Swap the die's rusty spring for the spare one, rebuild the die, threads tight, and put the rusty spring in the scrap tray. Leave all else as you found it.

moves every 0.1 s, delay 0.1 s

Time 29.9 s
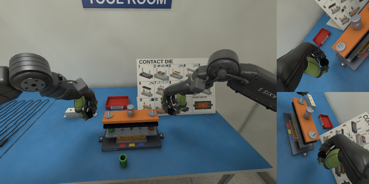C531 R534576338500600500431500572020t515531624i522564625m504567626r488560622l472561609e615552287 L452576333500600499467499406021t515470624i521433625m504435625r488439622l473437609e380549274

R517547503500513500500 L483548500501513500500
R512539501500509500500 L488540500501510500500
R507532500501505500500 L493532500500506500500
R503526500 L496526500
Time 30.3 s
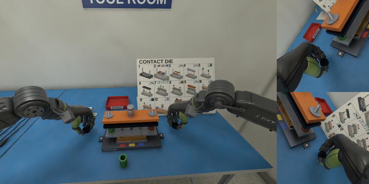C531 R539592339500600500441500581020t515531624i522564625m504567626r488560622l472561609e619558283 L447593334500600500454500411021t515470624i521433625m504435625r488439622l473437609e375555267

R501522499500501499500t501513496i499492498m500495498 L498522499t502487497i499510498m500504499
R501512499t500504499i500497499m500498499 L500512498t501496499i500503499m500501499
R500503499500500500500t500499500i500501500m500501500r500501500l500501500e501499499 Lt500501500i500499500m500499500r500499500l500499500
Rt500497500i500503500m500503500r500504500l500504500e501498499 L500500499t500503500i500497500m500497500r500496500l500496500
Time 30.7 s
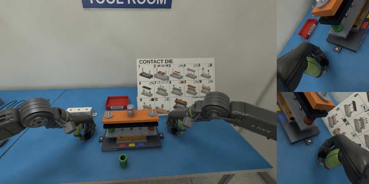C531 R539600339500600500443500582022t515529624i522564626m504568625r488560622l472561609e620561281 L446601334500600500453500412023t516471624i522432626m504434625r488439622l473437609e375559266

Rt500496500i500505500m500505500r500506500l500506500 Lt500505500i500495500m500495500r500494500l500494500
Rt500492500i500508500m500507500r500512500l499513500 Lt500507500i500494500m500494500r500490500l500490500
Ri500506500m500503500l500510500 Li500497500m500496500l500491500
Rt500496500
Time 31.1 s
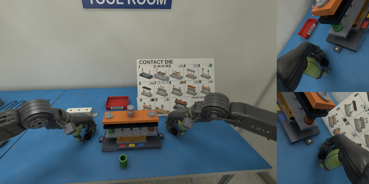C531 R539601339500600500443500582036t515522624i522572626m504574625r488571622l472573610e620561281 L446601334500600500453500412036t516478624i522426626m504428625r488429622l472427610e374559266

Rm500498500l501502500 L501498499i500501500
hold
hold
hold
R498487499500501501500t501491500i499509500m500509500r500509500l500509500 L502486499500499499500t500509500i499491500m500491500r500490500l500492500
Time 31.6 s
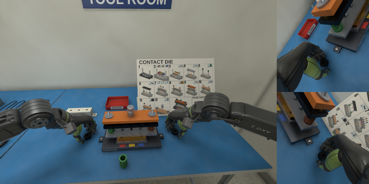C531 R539601339500600500443500582036t514521624i522573626m504572625r488573622l473575610e620561281 L446601334500600500453500412037t515479624i522427626m504428625r488428622l472425610e375559266

R495475498500504502500 L505475498500496498500
R494476497499509505500 L506476498500491495500l500493500
R494483497498513507500t500497500 L506483498499487492500i500498500
R493486497498515508500 L507486498499485491500
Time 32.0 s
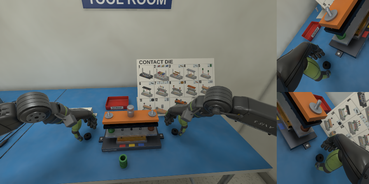C531 R537593339495600499451498587053t515513624i521581626m504581625r488581622l473583610e619559283 L449593333505600500462502408054t515487624i521419626m504419625r488418622l472417610e375557267

R492487496498516509500 L508487497499484491500
R491487496498516509500 L509487497499484492500
R491488496498516508500 L510487497499484492500
R491489496498516508500e496495505 L511489497499484491500
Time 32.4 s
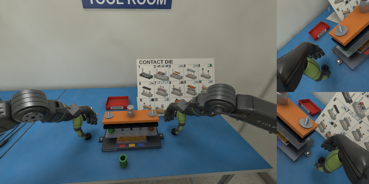C531 R533587338481598499473496596054t515512624i521581626m504581625r488582622l473583610e618558284 L453588333518598501485504401054t515488624i521419626m504419625r488418622l472416610e376556268

R489490496498515508500e495494507 L512490497499485491500e504494506
R481491496499511506500 L519491498500489494500
R473492496500507504500 L528492499500493497500
R466495497 L535495501
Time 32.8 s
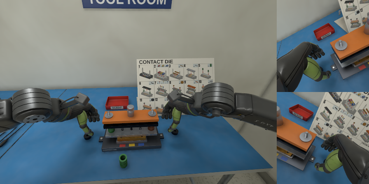C531 R526583336471596501492497600054t515512624i521581626m504581625r488582622l473583610e613556290 L460584332529596505504504400054t515488624i521419626m504419625r488418622l472416610e380554275

R462498497 L538498502
R463499497 L536499502
R470499497 L530499501
R483499497500500500500 L518498500
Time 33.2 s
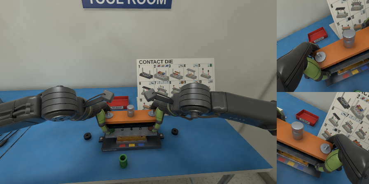C531 R512583335470595501494497600054t515512624i521581626m504581625r488582622l473583610e603554299 L474583333529596505506503400054t515488624i521419626m504419625r488418622l472416610e389552285

L506499499
hold
R500499499t500506500i500495500m500495500r500495500l500497500 Lt500494500i500505499m500505500r500505500l500503500
hold
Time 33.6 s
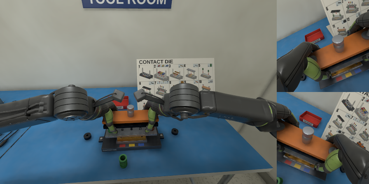C531 R508583335470595501494497600054t515512624i521581626m504581625r488581622l473583610e599554302 L479583333529596505506503400054t515488624i521419626m504419625r488418622l472416610e392552288

Ri500495500m500495500r500495500l500497500 Li500505500m500505500r500505500
R500499500t500499500i500494500m500495500r500495500l500497500 Lt500501500i500504500m500505500r500505500l500503499
Ri500499500m500495500r500495500l500497500 Li500504500m500505500r500505500
Rm500495500r500495500l500497500 Li500504500m500505500r500505500l500504500
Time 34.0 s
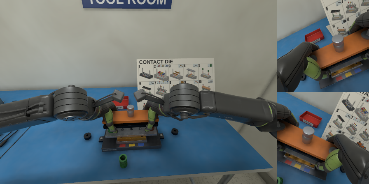C531 R507583335470595501494497600045t515516624i521576626m504575625r488576622l473580610e599554302 L479583333529596505506503400045t515485624i521425625m504425625r488424622l472420610e392552288

Rm500495500r500495500l500497500 Li500504500m500505500r500505500l500506500
Rm500495500r500495500l500497500 Li500499500m500505500r500505500l500506500
Rm500495500r500495500l500496500 Lm500505500r500505500l500505500
Rm500495500r500495500 Lm500505500r500505500l500505500
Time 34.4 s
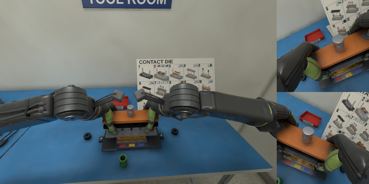C531 R507583335470595501494497600043t515514624i521576626m504569625r488569622l472576610e599554302 L479583333529596505506503400043t515487624i521427625m504431625r488430622l472427609e392552288

Rm500495500r500495500l500496500 Lm500505500r500505500l500505500
Rm500495500r500499500l500496500 Lm500505500r500505500l500505500
Rt500506499i500497499m500499499r500499499l500494500 Lm500505500r500505500l500505500
Rt501514499i500493499m500498499r500498499 Lt500497500m501500500r499500500l500502500
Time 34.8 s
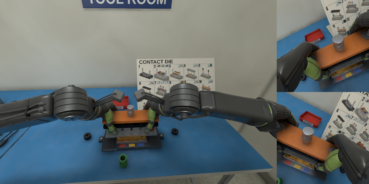C531 R507583335470595501494497600041t515514624i521576626m504564626r488566622l472570610e599554302 L479583333529596505506503400041t515487624i521426625m504437625r488436622l472433609e392552288

Rt501521497i500490498m500497498r500497499 Lt500489499i500503500m500501499
Rt501521496i500490498m501495498 Lt501481498i500507499m500502498r500500499
Rt501521496i500489498m501493498l500498500 Lt501477496i500510498m500505497r501503499
Lt501480496m500506498r501505499
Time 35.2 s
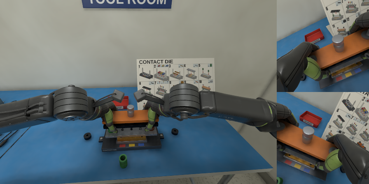C531 R507583335470595501494497600036t515518624i521573625m504564625r488566621l472567610e599554302 L479583333529596505506503400037t515484624i521427625m504437625r487435622l472435609e392552288

L500498500t501480496i500510498m500507498l500501500
Lr500504499
Lm501506499r500504499
hold
hold
R500497499
R500496499
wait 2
R500481499 L500482499e500488499
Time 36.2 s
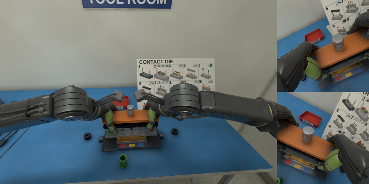C531 R507583335470595501494497600035t515518624i521573625m504563625r487565621l472565610e599554302 L479583333529596505506503400034t515483624i521429625m504439625r487436622l472435609e392552288

R500465500 L500467499
R500454499 L500454499
R500452499 L499448499
R499448499e492473500 L498449499
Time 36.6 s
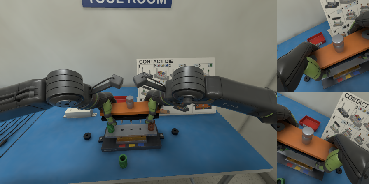C531 R507570334470595501494497600036t515517624i521573625m504563625r487565621l472565610e598549301 L479571332529596505506503400035t515483624i521429625m504439625r487437622l472436609e393546288

R496451499e488473501 L495453498
R485460497e480476505 L484462497
R472471497e470479510 L471471497
R460482496t503521496e463482512 L459483497
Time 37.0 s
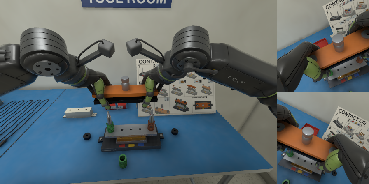C531 R501552334470595501493497600036t514517624i521573625m504563625r487565621l472565610e588536304 L472553332529596505506503400035t515483624i521429625m504439625r487437622l472436609e391538284

R455491496 L454491496
R455495496 L454496495
R457495496 L456495495500500500500
R458496496 L457496495e477511469
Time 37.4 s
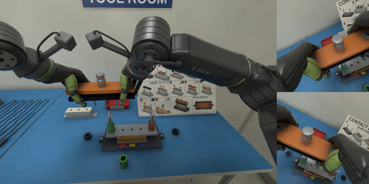C531 R481551333471596500493498600036t515517624i521573625m504563625r487565621l472565610e571531308 L453552331530595505506503400035t515483624i521429625m504439625r487437622l472436609e381543272

R461499496 L459499495e480509469
R473510496 L471510496
R486520498 L485521497t502479497r501504499
R498526499 L497525498
